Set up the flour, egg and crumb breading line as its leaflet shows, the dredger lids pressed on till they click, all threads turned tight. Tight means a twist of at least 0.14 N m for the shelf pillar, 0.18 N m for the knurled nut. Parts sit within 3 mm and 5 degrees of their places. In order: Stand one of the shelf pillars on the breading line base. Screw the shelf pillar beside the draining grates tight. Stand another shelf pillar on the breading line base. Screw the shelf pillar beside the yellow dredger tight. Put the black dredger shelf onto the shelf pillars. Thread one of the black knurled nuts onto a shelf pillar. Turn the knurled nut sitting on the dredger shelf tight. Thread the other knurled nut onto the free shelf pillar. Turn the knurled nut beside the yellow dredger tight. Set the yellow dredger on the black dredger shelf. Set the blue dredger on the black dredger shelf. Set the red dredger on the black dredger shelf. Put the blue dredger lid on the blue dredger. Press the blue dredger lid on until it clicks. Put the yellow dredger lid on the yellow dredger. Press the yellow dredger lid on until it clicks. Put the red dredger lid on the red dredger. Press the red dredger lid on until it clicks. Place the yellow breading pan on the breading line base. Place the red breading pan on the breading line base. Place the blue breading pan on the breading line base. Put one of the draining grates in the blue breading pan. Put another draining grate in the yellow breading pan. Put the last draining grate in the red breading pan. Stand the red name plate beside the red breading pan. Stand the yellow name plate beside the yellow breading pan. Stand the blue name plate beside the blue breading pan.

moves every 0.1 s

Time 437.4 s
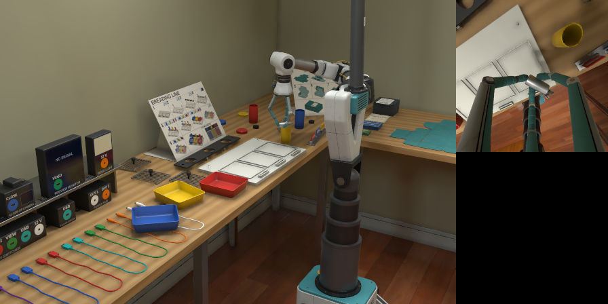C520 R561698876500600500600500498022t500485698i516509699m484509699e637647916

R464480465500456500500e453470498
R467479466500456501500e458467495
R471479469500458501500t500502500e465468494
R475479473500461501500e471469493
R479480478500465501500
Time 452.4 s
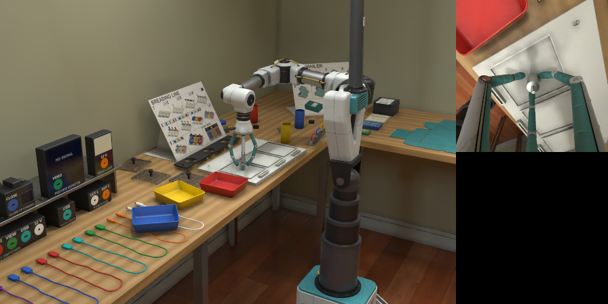C520 R515720810500600501500499600033t500478700i520512699m479512699e563636883

Rt500514495i482490494m518490494
Rt500503500i498499500m502499500
Rt500500501i499500500m501500500
Rt500510497i483491494m517491494
Rt500523490i468482485m531482485
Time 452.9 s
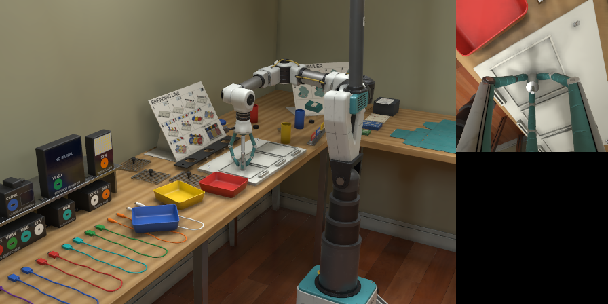C520 R515720809500600500500500600024t500483699i516509699m484509698e563636883

Rt500524489i467481483m533481484
Rt500521491i469483485m531483485
Rt500520492
Rt500522491i466481483m534482483
Rt500523491i465481482m535481482
hold
R500497499
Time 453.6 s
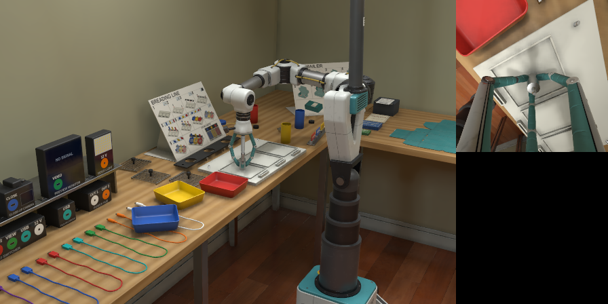C520 R515721809500600500500500600019t500486697i515508698m485508698e563636883

R498485499500498500500
R492474500500493500500
R475473502501478500500e493486490
R458482503502463500500
R443493505503452501500i464481482m536482482
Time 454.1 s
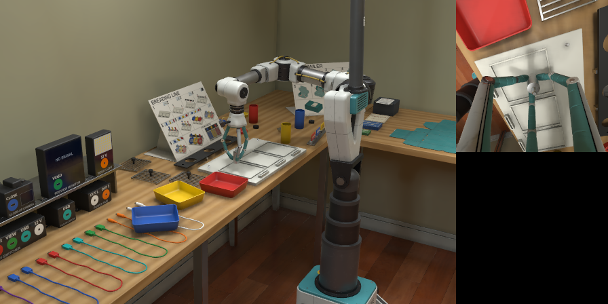C520 R508713810500600501480499598019t500486697i515508698m485508698e561633880

R438500506503447501500
R440502506504448501500
R446503506504452501500
R457503505503462501500t500522492i464482482
R469502503502472501500
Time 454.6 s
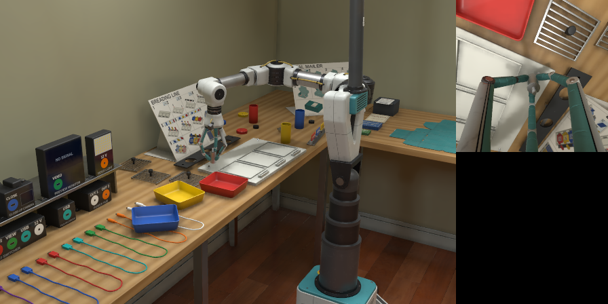C520 R483714813498600505419495559019t500486697i515508698m485509698e553635868

R483500502502484501500
R493499500501492501500
hold
hold
Rt500521492m536483482
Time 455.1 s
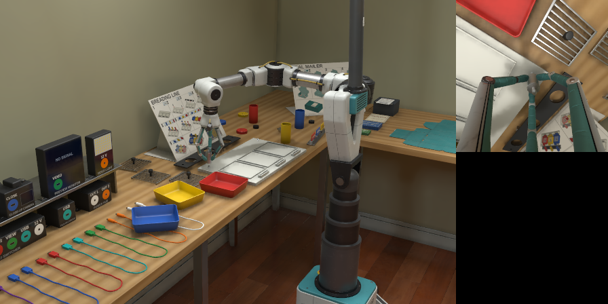C520 R480715814496600505414494550019t500486697i515508698m485509698e551635866

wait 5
R501500497501500501500
R501502497i463483481m537483482
R501503496502500501500
R501503497501500501500
R501504497501500501500
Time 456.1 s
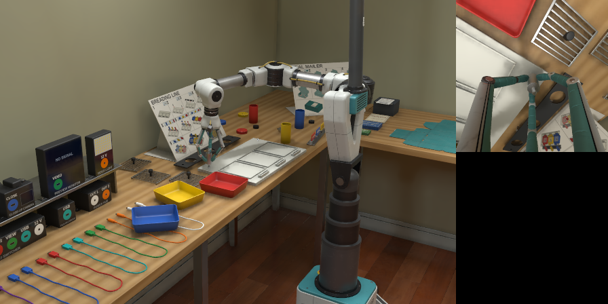C520 R480716813495600507414493550019t500486697i514509698m485509698e551635866

R501504498
R501505498
R500505498
R501505499
R501505499
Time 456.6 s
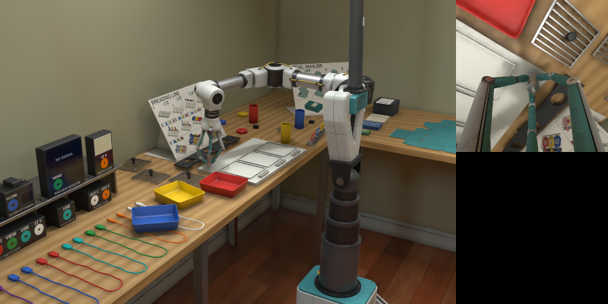C520 R480718813495600507414492550019t500486697i514509698m485509698e551637866

R501505499
R500504499
Rt500520493i462483481
R501499499
hold
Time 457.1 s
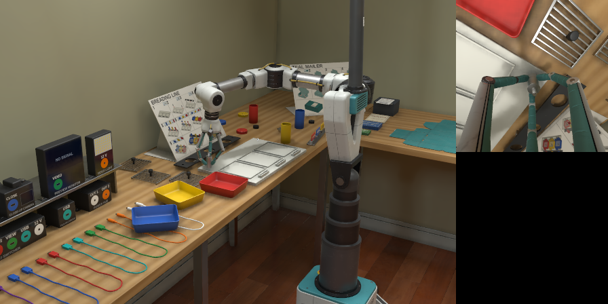C520 R480719813495600507414492550019t500486697i514509698m485509698e551637866

Rm538483481
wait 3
Rt500518494i464484483m537484482
R501499498t500509497i482492493m518492493
Rt500499500i500500501m500500501
Ri501500500m499500500
Rt500498500i501500500m499500500
Rt500498500i501500499m499500499
hold
R500499499499500499500
R499498500496500497500
R498497501495500496500
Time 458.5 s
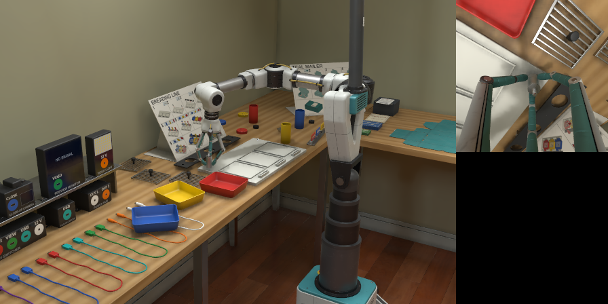C520 R480719813495600506414493550026t500483697i517511698m482511698e551638866

R498496501495500496500
R499497500496500497500
hold
hold
Rt500494503i503501502m497501502
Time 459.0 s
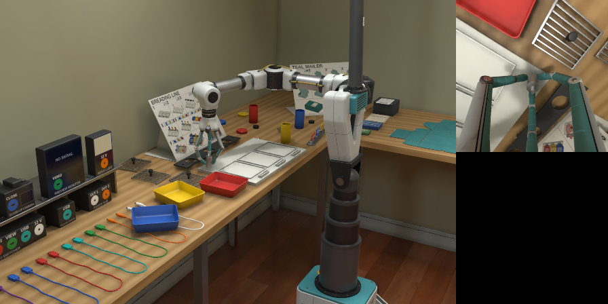C520 R480719813500600500413500550026t500483697i517510698m482511698e551639866

Rt500498503i499499502m501499502
Rt500500502
Rt500504500i496498500m505497500
Rt500508498i490495497m510494497
Rt500518493i477487490m523487490
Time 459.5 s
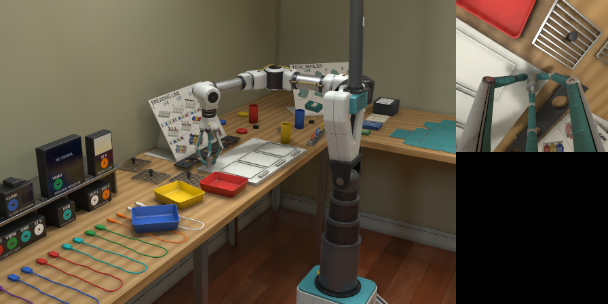C520 R480719813500600500413500550023t500483699i516509700m484509700e551639866

Rt500523491i469482485m531482485
Rt500517494i475486489m525486489
Rt500514495i478488491m522488491
Rt500512496i479489492m521489492
Ri480490492m520490492
Rt500511497i481490493m519490493
Ri482491493m519491493
R500498499500506500500t500510497m518491493
R500499498500527500500
R500499498500551500500t500510497i483492494m517492494
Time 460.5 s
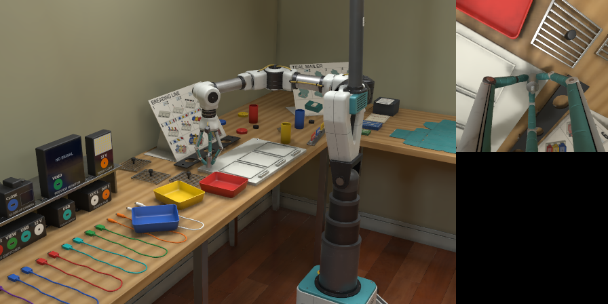C520 R479719813500600500418500557021t500485698i515508699m485509699e551640866

R500500498500568500500i483493494
R500499498500574500500t500509497
R500499498500576500500
R500499499500577500500
R500499499500577500500
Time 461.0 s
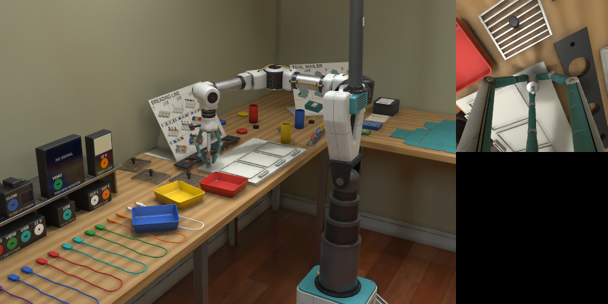C520 R479719813500600500507500600021t500485698i516508699m485509699e551639866

R500499499500577500500
R500499499501577500500
R500499499501577500500t500510497i481494494m516491494
R500499499500577500500
R501499499500577500500e500495499
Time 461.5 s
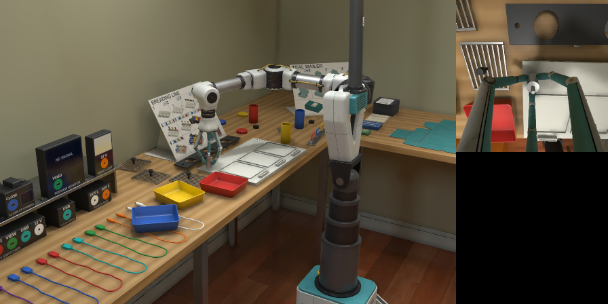C520 R479719813500600500592500538021t500485698i516508699m485509699e551638865

R501499499500578500500
R501499499500577500500
R501500499500577500500
R502500499500577500500
R502499499500577500500t500509497i482495494m515492494
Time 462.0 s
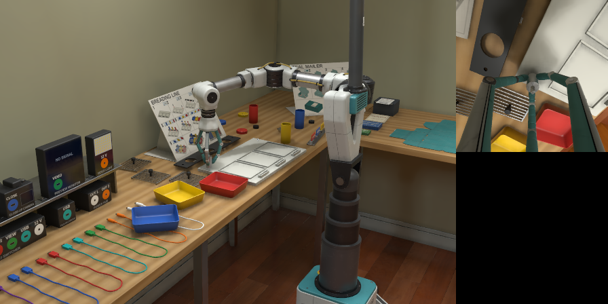C520 R479719814500600500582500443021t500485698i515508699m485509699e551636865

R502499498500577500500
R501499498500577500500
R501499498500577500500
R501499498500577500500t500510497i481494494m517492494
R501499498500572500500t500507498i487496496m512494496
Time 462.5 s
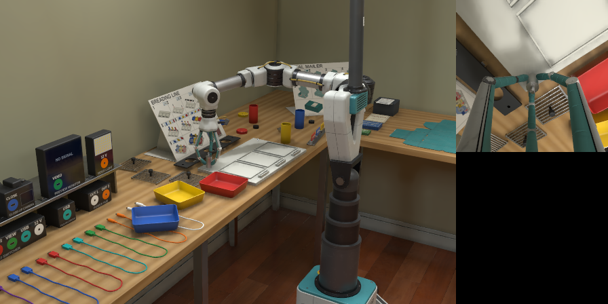C520 R479719814500600500474500403021t500485698i515508699m484508699e551635865

R501499498500551500500t500502499i496499499m504498499
Rt500499500i501500500m499500500
Rt500499500i501501500m499501500
Rt500498500i501501500m499501500
Rt500498500i502502500m498501500
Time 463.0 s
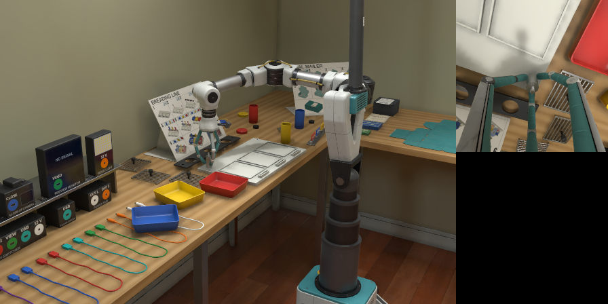C520 R479719814500600500435500424026t500482698i517509699m482510700e551634865

Rt500496500i503502500m497502500
hold
Rt500497501
Rt500498501i501501500
R500499499500495500500
R500499498500474500500t500499500
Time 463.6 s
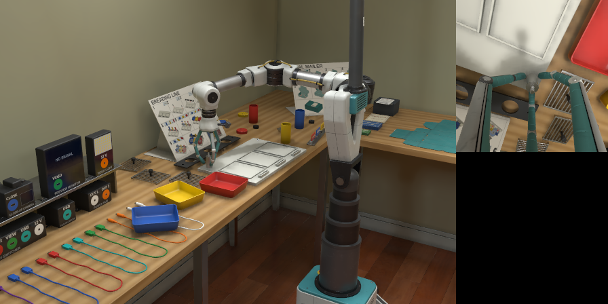C520 R479719814500600500436500423034t500477699i520511699m479511700e551634865

R500498498500450500500
R500498498500433500500
R500498498500427500500
R500499499500425500500
R500499499500425500500
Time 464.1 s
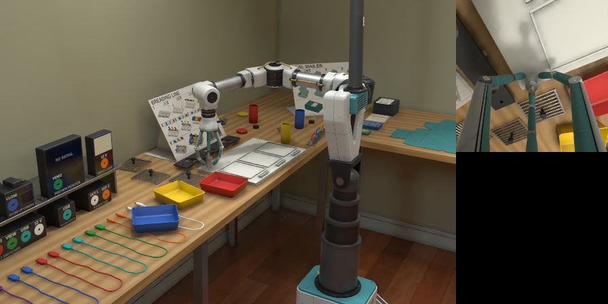C520 R479719814500600500517500401034t500476699i520512699m479511700e551636865

R500499499500425500500
R501499498500425501500
R501500498500425501500
R501499498500424500500
R500499499501424500500
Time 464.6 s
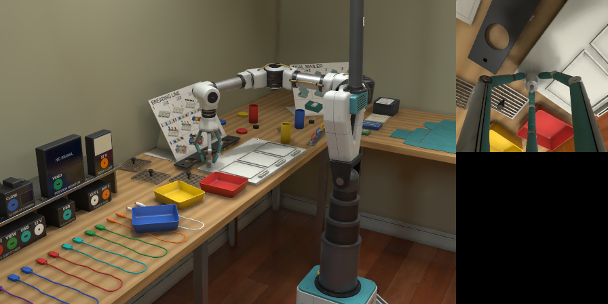C520 R479719813500600500595500469034t500476699i520512699m479511700e551638866

R500499499501424500500
R500499499500425500500
R501499499500425500500
R501499499500425500500
R501499499500425500500
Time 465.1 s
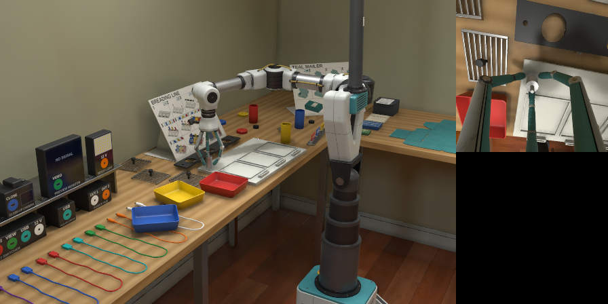C520 R479719814500600500572500570034t500476699i520512699m479511700e551639866

R500499498500425500500
R500499498500424500500
R500499498500424500500
R501499499500424500500
R501499499500425500500
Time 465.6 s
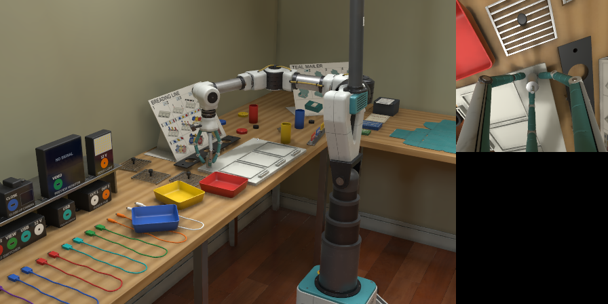C520 R479719813500600500471500596034t500476699i520512699m479511700e551640866

R501499499500425500500
R500499499500425500500
R500499499500425500500t500503500i497499500m503499500
R500499499500425500500t500505500i496498500m505498500
R501499499501430500500i496498500
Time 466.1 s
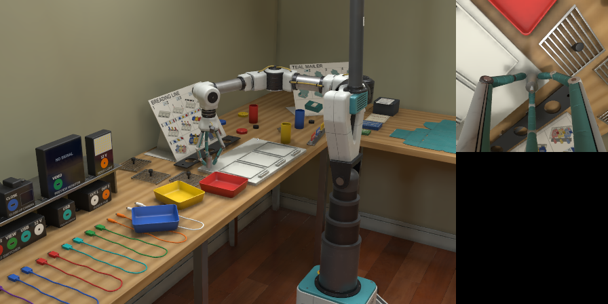C520 R479719813500600500402500519029t500479699i518511699m482510700e551641866

R501499499501451500500t500501500i499499500m501499500
R501499499501474500500t500508497i489494496m511493496
R500499498t500517494i479488491m521488491
Rt500518494i477486491m524487490
Rt500514496i482489493m520490493
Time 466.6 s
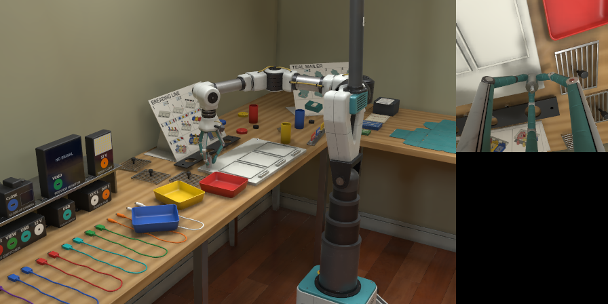C520 R479719814500600501403500476020t500484698i514508698m485507699e551641866

Ri481489492m521490492
Rt500514495
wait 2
Rt500515495i481488492
Ri480487492m522489491
Rt500516495m523489491
Rt500517494i478486490m525488490
hold
Rt500519494i476485490m527488489
R500498497500515500500m526488489e500497499
R500498497500538500500
R500498497500560500500
R500498498500571500500t500517494i477487490m525488490
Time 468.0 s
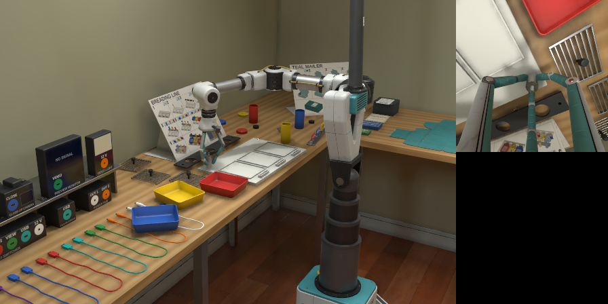C520 R479719814500600501400500499020t500484698i514508699m485508699e551640866

R500499498500575500500
R500499498500576500500t500516495i478487491m523489491
R500498498500576500500
R500498498500576501500
R500499498500576501500
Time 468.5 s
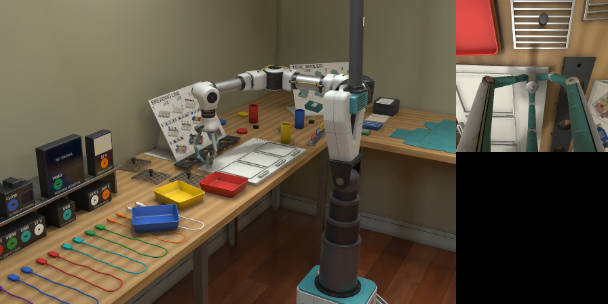C520 R479719814501600500451500587020t500484698i514508699m485508699e551640865

R501499498500576500500t500515495i479488491m522489491
R500499498500576500500t500514495i480488491
R500499499500576500500t500513496i480488492m520488492
R501498499500575500500i479489492e500495500
R501498499500575500500i478488491
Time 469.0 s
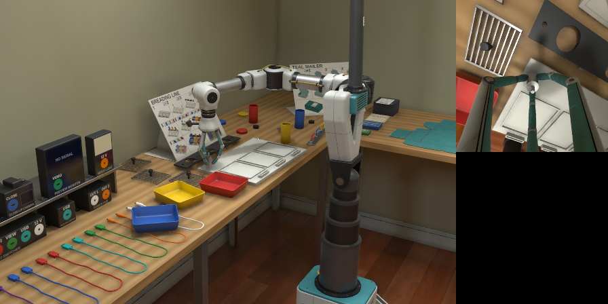C520 R479719813500600500555500583020t500484698i515508699m486509699e551639866

R501499498500575500500i478489492
R501499498501576500500
R501499498501576500500t500511497i482492494m515491494
R501499498500576500500t500509497i484494494m513492495
R501499498500575500500t500511497i482493494m514491495
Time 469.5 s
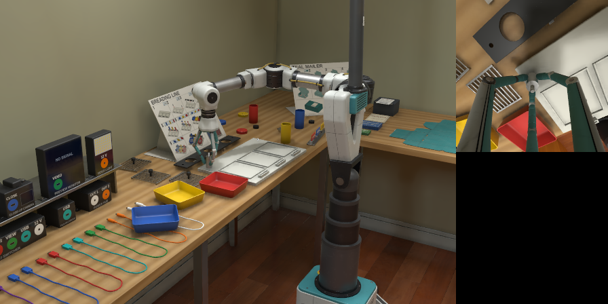C520 R479719813500600500598500479021t500484699i516508699m486508699e551637865

R501499498500575500500t500512496i480492493m515490494
R501499498500575500500t500513496i479492492m517490493
R501499498500576500500i480492492
R501499498500576500500
R501499498500576500500
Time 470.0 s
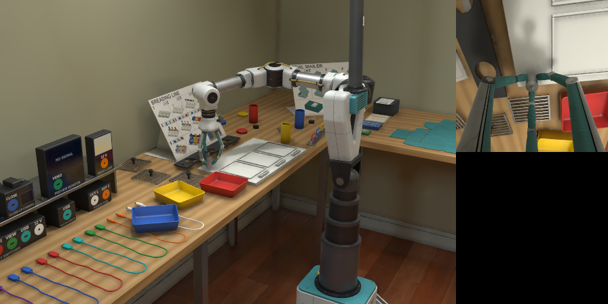C520 R479719814500600500527500404020t500483699i515508699m486508699e551636865

R501499497500575500500
R501498497500575500500i482492494m517491494
R501498497500560500500t500506498i491496497m508496497
R501499497500537500500t500499500i501500500m501500500
Rm500501500
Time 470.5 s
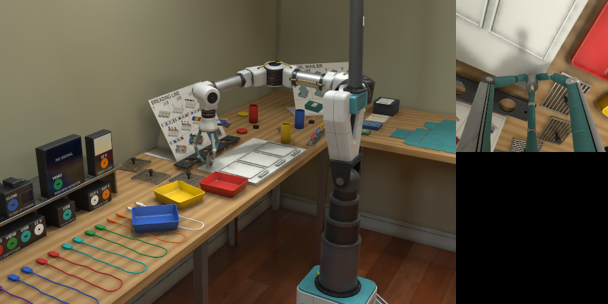C520 R479719814500600500438500421022t500482699i515508699m484508699e551635865

R501499498t500499500i502501500m499501500
Rt500499500i502502500m499501500
Rt500497500i503502500m498501499
Rt500497500m498502499
R500499499t500498500m499501500
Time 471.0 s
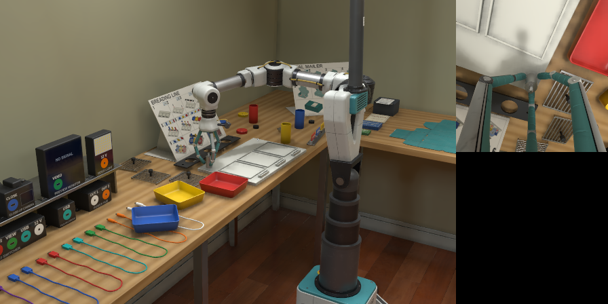C520 R479719813500600500435500424030t500478699i518510699m481510699e551635865

Ri502501500m498502500
Rt500499500
R500499499500485500500m499501500
R500499499500462500500i501501501
R500499499500440500500
R501499499500429500500
